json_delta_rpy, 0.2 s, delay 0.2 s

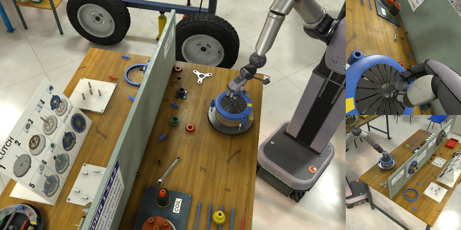R 505 -266 156, 1 2 -100, 93 -36 0, 14, tips 13 25 105, 20 52 105, 5 50 105, -8 36 47. Base. Camera 1405 202 1244, -46 -43 -78, -68 73 0

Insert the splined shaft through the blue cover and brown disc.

{"arm": {"grip": 0.00}}
